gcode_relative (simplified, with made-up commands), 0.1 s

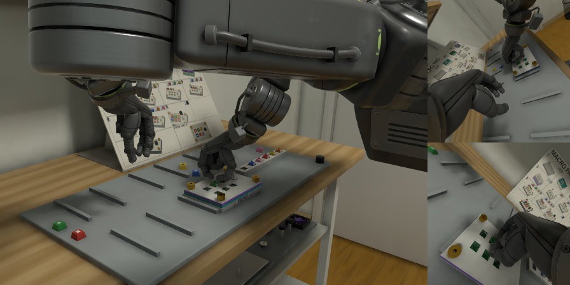R 409 67 42, 0 2 -100, 100 0 0, 1, tips 15 29 89, 16 48 91, 5 36 55, -8 33 50, -17 32 46. L 446 242 139, 0 0 -100, -33 95 0, 21, tips 13 -23 104, 20 -56 106, 5 -57 105, -9 -34 55, -18 -33 50. Base. Camera -41 673 361, 58 -76 -30, -79 -61 3

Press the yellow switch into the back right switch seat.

T1 G91 G1 X1.3 Y-13.1 Z7.2 A0.0 B0.0 C0.0 S3.3
T1 M100 (middle) 0.0 -0.1 1.1
T1 M100 (ring) 0.0 0.5 1.1
T1 M100 (little) 0.3 -0.2 1.7
T2 G91 G1 X0.0 Y0.0 Z0.0 A0.0 B0.0 C0.0 S21.6
